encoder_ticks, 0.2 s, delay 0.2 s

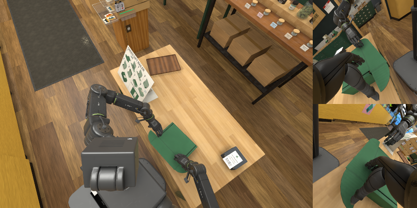R joints 24 50 -65 113 -117 52 141, 324 -118 96, 0 -8 -100, 2 100 -8, 81, tips 13 -11 103, 18 89 104, 3 90 105, -11 90 102, -23 88 86. L joints 44 62 -83 112 -89 41 129, 341 156 136, -7 -4 -100, -5 100 -3, 81, tips 13 11 103, 18 -89 104, 3 -89 105, -11 -90 102, -23 -85 87. Torso joints 911. Base. Camera 119 -78 1219, 31 31 -90, 72 -69 1
2323,2621,1305,3336,713,2636,3654,81,13,-11,103,18,89,104,3,90,105,-11,90,102,-23,88,86,2553,2748,1101,3326,1036,2509,3514,81,13,11,103,18,-89,104,3,-89,105,-11,-90,102,-23,-85,87,911,0,0,2048

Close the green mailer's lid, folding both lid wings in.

2323,2619,1304,3334,711,2637,3655,80,13,-11,103,18,88,105,3,90,105,-11,89,103,-23,88,86,2545,2668,1049,3323,805,2517,3656,81,13,11,103,18,-89,104,3,-90,105,-11,-90,102,-24,-88,86,911,0,0,2048
